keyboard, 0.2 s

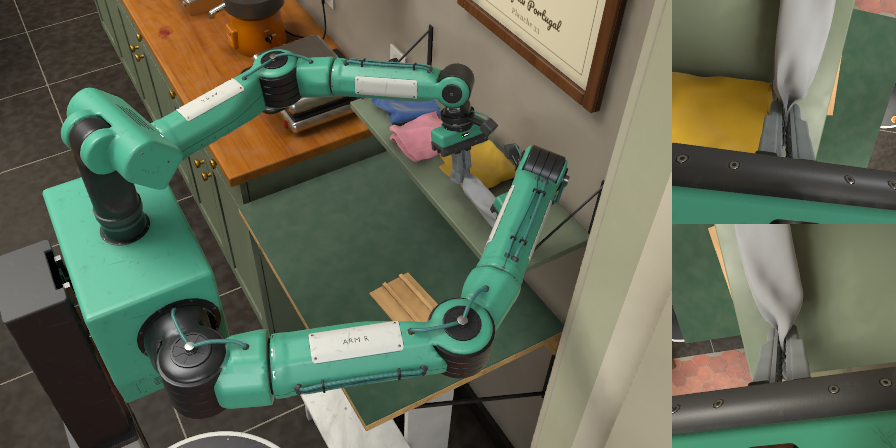R 292 1129 1047, -12 97 23, 89 0 45, 5. L 216 1127 1205, 11 97 -23, -90 0 -44, 5. Base. Camera 1504, -4 72 69, 100 5 0

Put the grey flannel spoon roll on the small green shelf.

R> d2 f5 w1 z2 L> d3 f5 w1 z2
